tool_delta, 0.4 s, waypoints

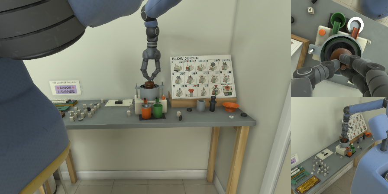R 24 204 950, -7 100 2, -96 -6 -28, 0, tips 0 -9 176, 15 8 177, -15 12 178. Base. Camera 426, -1 33 94, 100 4 0

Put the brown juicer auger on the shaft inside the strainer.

R499500506499503475500t500503498i500498499m500495498 B500500500
